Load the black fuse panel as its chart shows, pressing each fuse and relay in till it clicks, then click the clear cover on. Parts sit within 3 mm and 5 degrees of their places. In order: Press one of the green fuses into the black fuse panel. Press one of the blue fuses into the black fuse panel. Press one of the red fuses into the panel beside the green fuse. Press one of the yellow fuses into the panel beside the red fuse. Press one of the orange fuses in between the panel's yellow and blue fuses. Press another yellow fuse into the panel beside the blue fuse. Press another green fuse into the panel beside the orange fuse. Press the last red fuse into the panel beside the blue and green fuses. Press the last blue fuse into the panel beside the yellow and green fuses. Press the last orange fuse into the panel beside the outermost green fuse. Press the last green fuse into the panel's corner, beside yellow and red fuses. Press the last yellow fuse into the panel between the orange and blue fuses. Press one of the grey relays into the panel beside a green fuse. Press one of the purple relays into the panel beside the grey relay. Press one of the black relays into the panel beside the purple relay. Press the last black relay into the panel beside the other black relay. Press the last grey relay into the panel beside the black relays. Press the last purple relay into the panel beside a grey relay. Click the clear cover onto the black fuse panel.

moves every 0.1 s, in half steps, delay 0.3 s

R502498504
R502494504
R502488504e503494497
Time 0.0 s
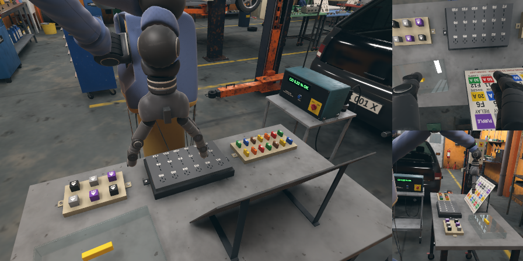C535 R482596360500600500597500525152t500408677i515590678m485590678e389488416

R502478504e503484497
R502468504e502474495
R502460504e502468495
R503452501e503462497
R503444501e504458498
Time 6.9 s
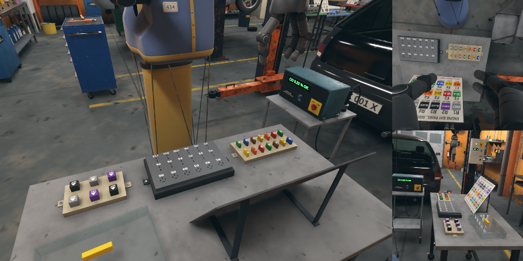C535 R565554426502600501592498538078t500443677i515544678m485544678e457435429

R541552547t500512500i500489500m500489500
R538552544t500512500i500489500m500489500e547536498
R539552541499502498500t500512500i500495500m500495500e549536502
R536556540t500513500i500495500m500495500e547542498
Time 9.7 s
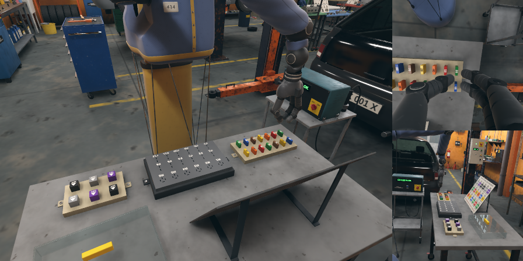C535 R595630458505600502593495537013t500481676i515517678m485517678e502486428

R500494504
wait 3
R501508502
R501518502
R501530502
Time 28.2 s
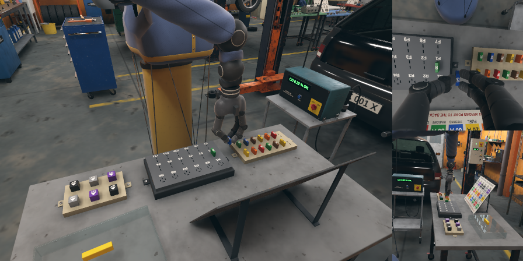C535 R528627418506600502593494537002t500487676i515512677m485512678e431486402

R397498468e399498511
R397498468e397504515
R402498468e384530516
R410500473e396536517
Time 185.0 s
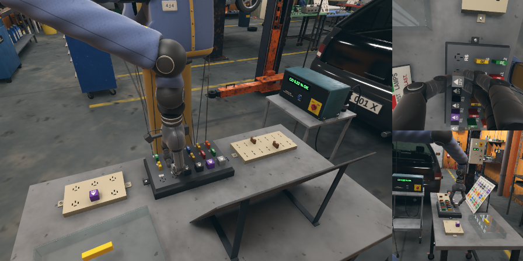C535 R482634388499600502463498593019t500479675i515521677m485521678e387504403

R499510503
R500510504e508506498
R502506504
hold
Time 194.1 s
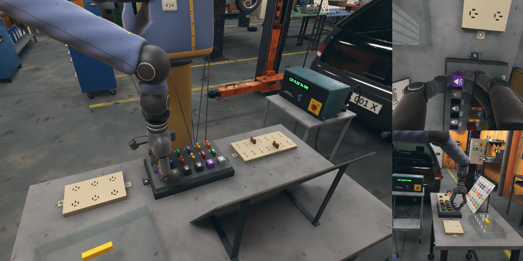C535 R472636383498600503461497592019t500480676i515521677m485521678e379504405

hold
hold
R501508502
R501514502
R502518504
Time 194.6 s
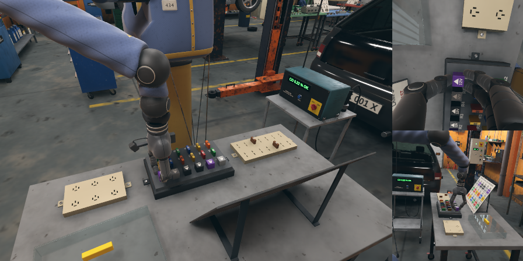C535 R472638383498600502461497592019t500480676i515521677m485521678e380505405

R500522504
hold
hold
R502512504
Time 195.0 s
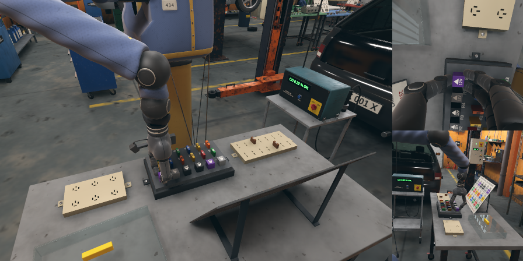C535 R472640383498600502461497592019t500480676i515521677m485521678e380506405

hold
Rt500520491i500483494m500482494
R502506504t500507497i500494498m500494498
R502500504t500499500i500501500m500501500
R502498504t500498500i500502500m500502500
R500496504t500497500i500502500m500502500
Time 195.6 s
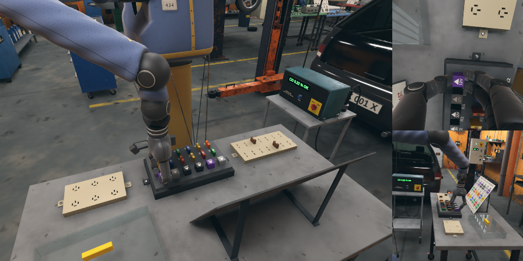C535 R472640383498600502461497592019t500480675i515522677m485522678e380507405

R500494504t500497500i500502500m500502500
R502490504t500497500i500502500m500502500
R502480504t500497500i500501500
R501468502t500501501i500497500m500496500
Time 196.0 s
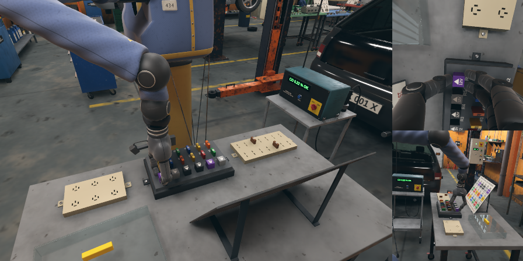C535 R472640383498600503461497592025t500477675i515525677m485525678e380507405

R494452492
R487442477i500496501
R472452449500498500500t500502500i500498500e485474507
R458474423t500509497i500494498m500493498e489480505
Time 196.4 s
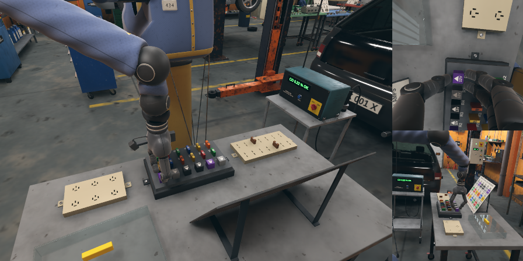C535 R472636383498600502461497592027t500475676i515525678m485524678e379505405

R449486404498498501500t500503499i500498499m500498499e491492504
R447496403497498499500t500498501i500501501m500501501e493504503
R447498405497498499500m500503501
R447496405497498499500
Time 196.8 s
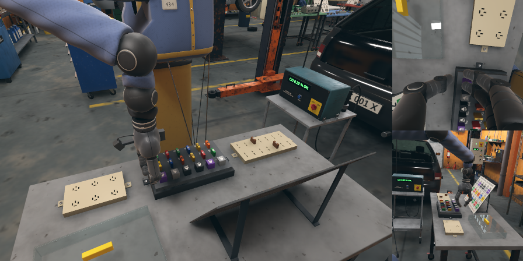C535 R465628370499600502461497592016t500481675i515520677m485519677e375499407

R449496404
R450496406496498500500
R452498410496496500500
R455498417
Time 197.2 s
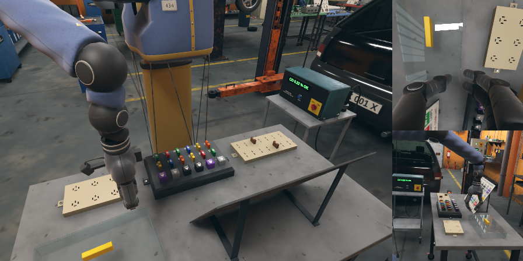C535 R454628348500600502459498591021t500477676i515522678m485521678e374499407

R465500433e528510489
R471502447e528510489
R480504465e523510492
R486508480
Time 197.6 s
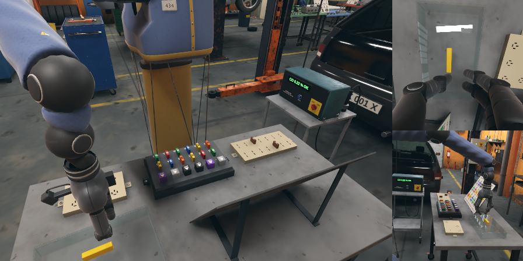C535 R444628329500600501457499591022t500477677i515522678m485521678e377501406

R496506491
R501504497
hold
hold
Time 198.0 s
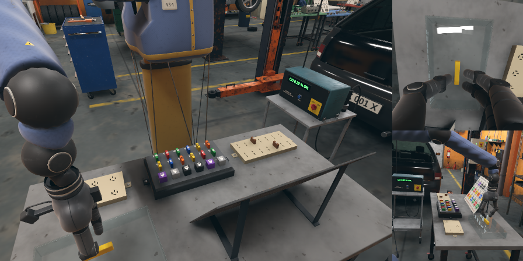C535 R439630322500600501458499591022t500477677i515522678m485521678e381502405

R502496504
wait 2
R503508505
R505520506
R505530506
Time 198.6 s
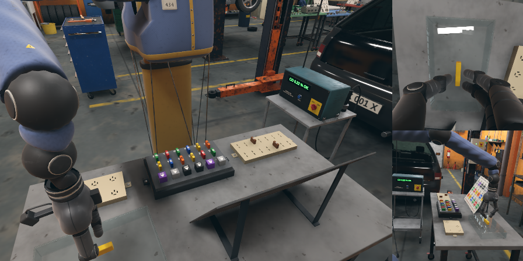C535 R440630321500600500457500591022t500477677i515522678m485521678e381502405

R504532505
R500528504
R500520504t500504500i500495500m500496500
R501508502t500505500
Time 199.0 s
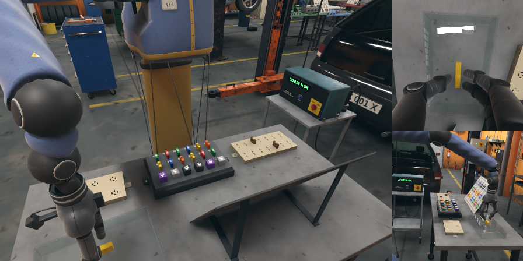C535 R440635322500600500457500590022t500477677i515522678m485521678e382505404

R501502502t500505500i500494500m500496500
Rt500505500i500494500m500495500
Rt500505500i500499500
Rt500505498i500496498m500497499
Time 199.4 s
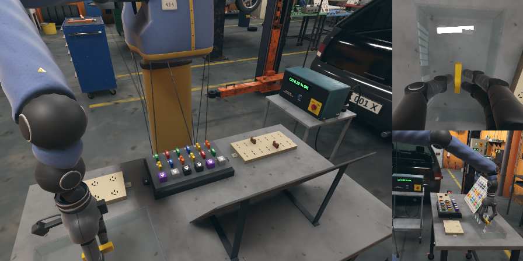C535 R440640322500600500457500590016t500480677i515518678m485519678e383508404

Rt500515492i500487494m500489495
Rt500525487i500479491m500481491
R500488504t500527485i500477490m500479490
R500476504m500479491
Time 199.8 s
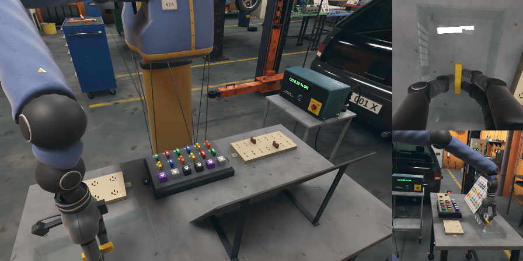C535 R440640322500600500457500591011t500483677i515517679m485517678e383508404

R501458502
R502440504
R501422513t500526486
R498412525e482458508
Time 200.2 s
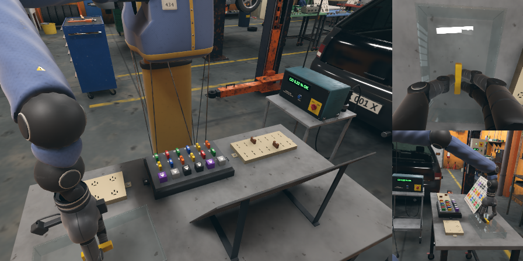C535 R440639322500600500457500591008t500485676i515515678m485515677e383507404

R497418550e462454518
R497432579500502500500
R499460602
R506480609503504501500
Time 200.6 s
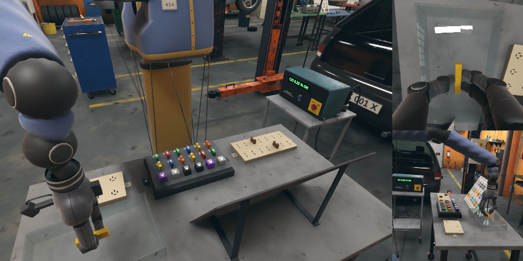C535 R440625324500600500457500590008t500485676i515515678m485515677e378499406

R518494611
R531496609e473504513
R541498607504502500500e484500508
R550498604e498500501
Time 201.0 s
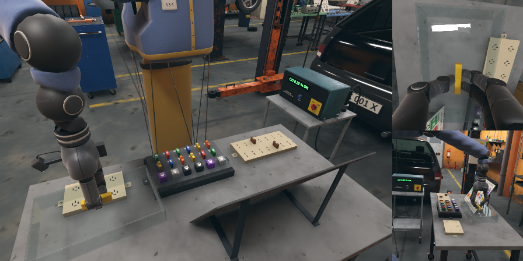C535 R439615343500600499459501591008t500485676i515515678m485515677e363493412

R558498601502504499500e509502496
R564498596
R572496588502502499500
R578496583504502500500
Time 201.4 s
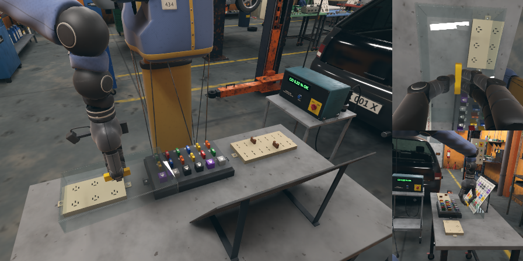C535 R447615365500600500460500592008t500485675i515515678m485515677e359493415

R585498580e556502474
R590498575502502499500e563502473
R592496570e567502473
R589498565502502499500e574502475
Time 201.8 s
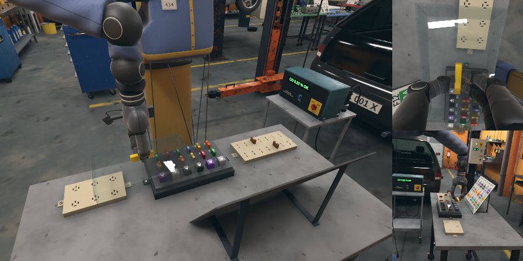C535 R461615384499600500462500593008t500485675i515515678m485515677e365493412

R589502558e577506476
R581510551e571514478
R558524535e554522484
R533538520e534528489
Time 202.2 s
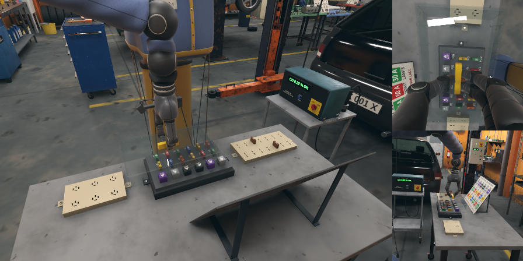C535 R480616398499600501464499593008t500485675i515515678m485515677e380492406

R510536508
R502526504
R500516504
R502506504
